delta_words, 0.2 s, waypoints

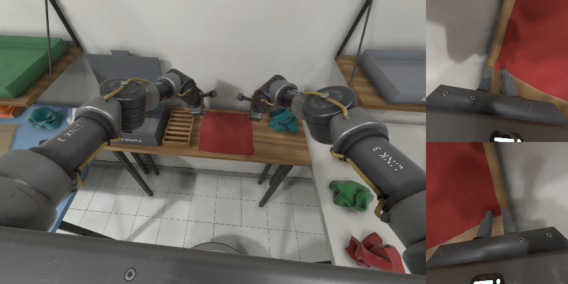R 180 648 630, -8 88 48, 15 -46 87, 21. L -48 645 654, 23 86 45, 1 46 -89, 21. Base. Head 6 54. Camera 681, 0 81 58, 100 0 0

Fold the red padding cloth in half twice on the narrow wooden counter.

R right 2 up 21 near 8 tipnear 1 ccw 1 L left 3 up 20 near 7 tipaway 0 B499500500 E501499
